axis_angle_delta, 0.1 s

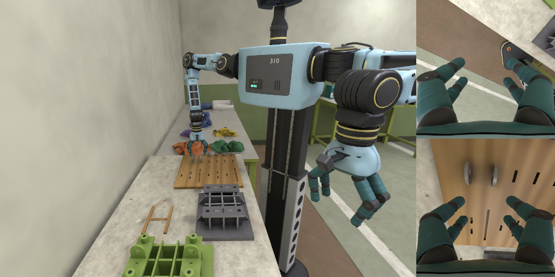R 138 -415 85, 1 1 -100, -79 62 0, 63, tips 18 -40 131, 19 40 131, -19 40 131, -19 -40 131. L 422 378 312, 0 0 -100, -24 -97 0, 63, tips 19 39 131, 19 -40 131, -19 -40 131, -19 40 131. Base. Camera 838 455 583, -63 -70 -35, -73 68 -3

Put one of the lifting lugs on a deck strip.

right position: -2.6 -1.3 -1.5; rotation: 0.00 0.15 -0.99 5.1; gripper: 6.3; thumb: 0.0 0.0 0.0; index: 0.0 0.0 0.0; middle: 0.0 0.0 0.0; ring: 0.0 0.0 0.0
left position: 0.0 0.0 0.0; gripper: 6.3; thumb: 0.0 0.0 0.0; index: 0.0 0.0 0.0; middle: 0.0 0.0 0.0; ring: 0.0 0.0 0.0
base: 0.0 0.0 0.0
